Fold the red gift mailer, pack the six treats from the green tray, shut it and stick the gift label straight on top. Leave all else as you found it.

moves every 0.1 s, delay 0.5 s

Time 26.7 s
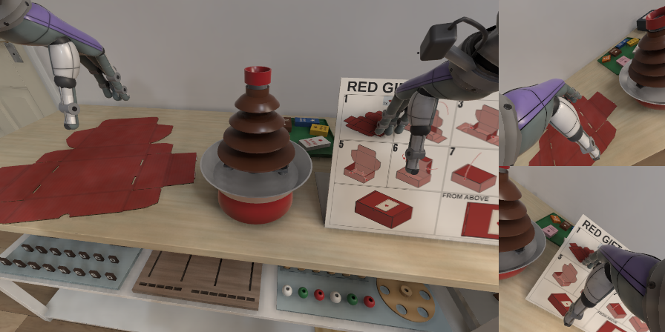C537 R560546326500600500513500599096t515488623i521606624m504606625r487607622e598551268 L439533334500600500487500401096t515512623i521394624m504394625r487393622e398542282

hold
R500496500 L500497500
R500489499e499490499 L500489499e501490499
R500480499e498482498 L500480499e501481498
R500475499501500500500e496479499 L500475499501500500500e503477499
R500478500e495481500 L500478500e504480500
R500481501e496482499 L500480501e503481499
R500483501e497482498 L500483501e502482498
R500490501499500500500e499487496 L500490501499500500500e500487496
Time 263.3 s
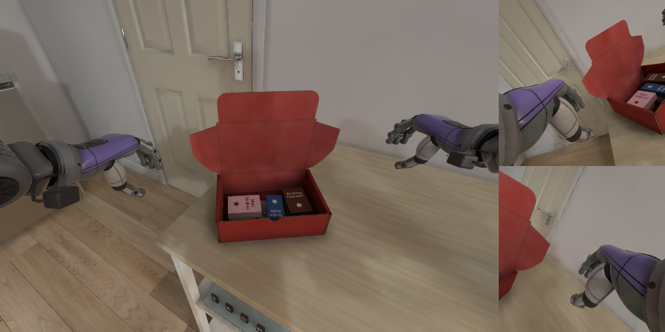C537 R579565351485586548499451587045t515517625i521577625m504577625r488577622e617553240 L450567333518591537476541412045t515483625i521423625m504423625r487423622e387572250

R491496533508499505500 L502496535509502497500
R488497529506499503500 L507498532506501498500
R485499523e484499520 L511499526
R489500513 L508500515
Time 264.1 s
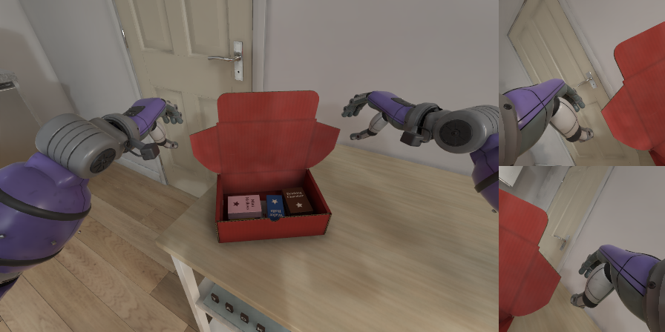C537 R561559373468576557482436575045t515517625i521577625m504577625r488577622e604557260 L457559364520576562496564423045t515483625i521423625m504423625r487423622e406581268

hold
hold
R501501500
hold
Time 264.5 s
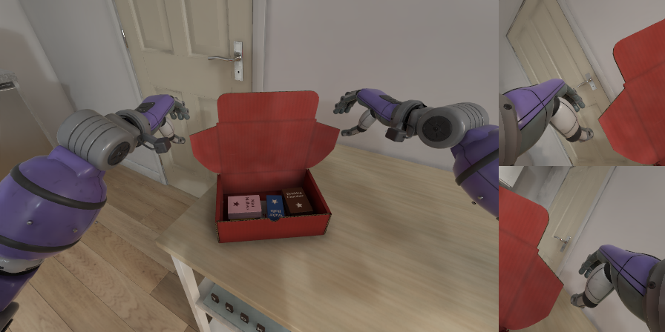C537 R559559377468575558482436574045t515517625i521577625m504577625r488577622e602556263 L459559368520576562496564423045t515483625i521423625m504423625r487423622e409581271

hold
hold
R490500499 L505500500
R482500497 L510500501
R485501492 L512500501
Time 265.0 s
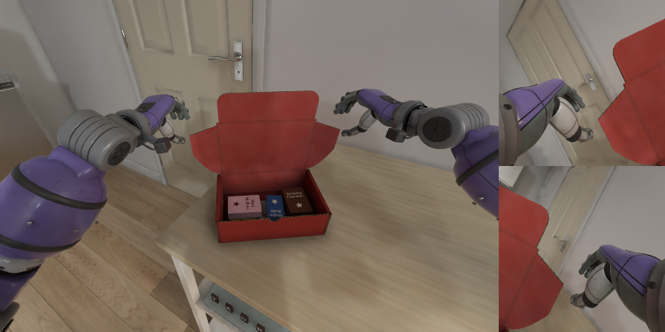C537 R559560377468575558482436574045t515517625i521577625m504577625r488577622e602556263 L459559368520575562496564423045t515483625i521423625m504423625r487423622e409581271

R492501486 L512500500
R496501484 L510500494
R496502484 L508501488
R493502483 L507502485
R490501483t503500500 L507502485
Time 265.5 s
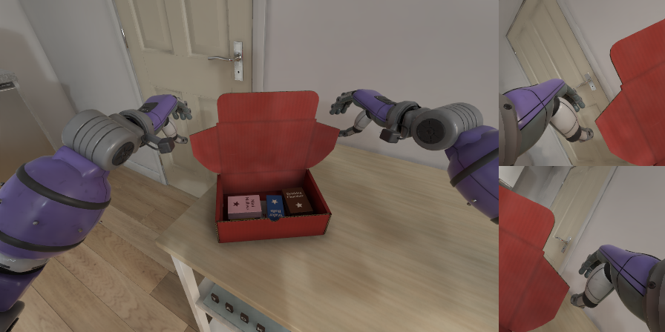C537 R555560376468575558482436574045t515517625i521577625m504577625r488577622e601558263 L461559368520576562496564423045t515483625i521423625m504423625r487423622e410581272

R486502483 L511502484
R483501486499500501500t509501500 L514502484t506499500
R485500492497496503500 L518503485t509498500
R492500499495493504500t508501500 L515502489500500499500t505499500
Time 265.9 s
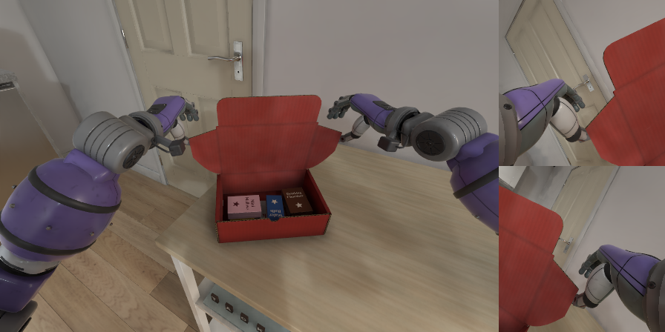C537 R553560370469575558482436574045t513517624i521577625m504577625r488577622e603560259 L465560366520575562496564424045t514483624i521423625m504423625r487423622e413583272

R496498501494492504500t505501500 L512500494498504498500t503500500
R496497501494492504500 L506499499496507496500
R496498501494491504500 L503498502495508495500t500501500
R495500501493491505500t501500500 L503497502495509495500t498501500
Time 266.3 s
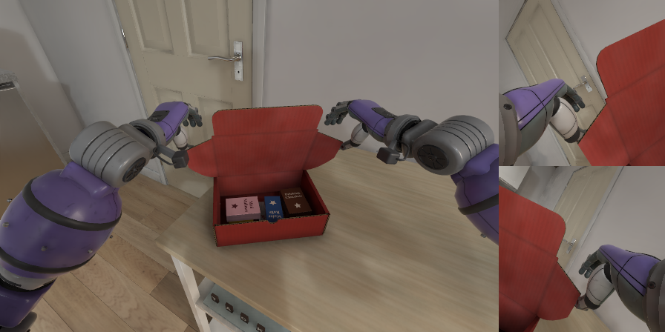C537 R548561363469575558482436574046t511516624i521577625m504577625r488577622e604563256 L470560359521575562496564424045t513484624i521423625m504423625r487423622e413586270

R495501500493491505500t500499500 L504498502495509495500t497500500
R494501500494491505500t499499501 L504500502494509494500
R494501501493491505500 L505501501494509494500
R493501502493491506500t499499501 L506502501494509494500e493493502
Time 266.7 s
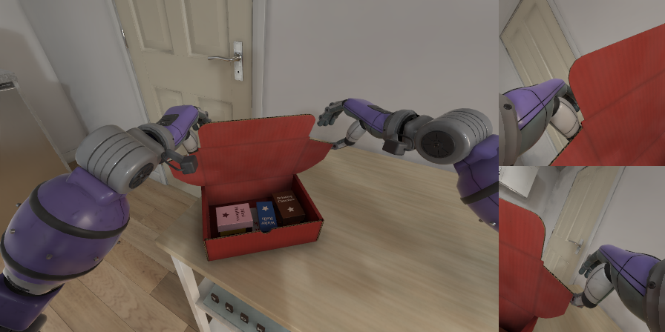C537 R545561362458578547477441577044t518518624i521577625m504577625r488577622e605559258 L475561356526576559494562422044t518482624i521423625m504423625r487423622e415586270

R493501502493491506500 L505502502494509493500
R493501501492491506500t500499500 L505501503494510493500
R494501501492492505500 L505501503494509493500
R494501501493493505500t500500499 L506501502494509493500
